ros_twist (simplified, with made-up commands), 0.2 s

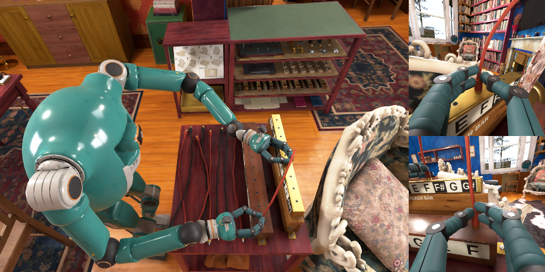R 597 -219 92, 98 21 -2, 21 -98 -3, 2, tips 0 -13 145, 12 4 146, -12 9 146. L 709 -28 176, 77 -64 4, -64 -77 3, 3, tips 0 13 145, 12 -4 147, -12 -9 146. Base. Camera 474 -530 888, -7 65 -76, 100 4 -6

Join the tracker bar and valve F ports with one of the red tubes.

right_twist: {linear: {x: -0.029, y: -0.009, z: 0.003}, angular: {x: -0.02, y: 0.00, z: 0.00}}
right_gripper: {position: 0.018}
right_thumb: {thumb_x: 0.000, thumb_y: -0.079, thumb_z: 0.023}
right_index: {index_x: 0.000, index_y: 0.084, index_z: 0.018}
right_middle: {middle_x: 0.000, middle_y: 0.067, middle_z: 0.018}
left_twist: {linear: {x: -0.024, y: 0.021, z: 0.003}, angular: {x: 0.00, y: 0.00, z: 0.00}}
left_gripper: {position: 0.017}
left_thumb: {thumb_x: 0.000, thumb_y: 0.073, thumb_z: 0.025}
left_index: {index_x: 0.000, index_y: -0.087, index_z: 0.019}
left_middle: {middle_x: 0.000, middle_y: -0.068, middle_z: 0.019}
cmd_vel: {linear: {x: 0.000, y: 0.000}, angular: {z: 0.00}}
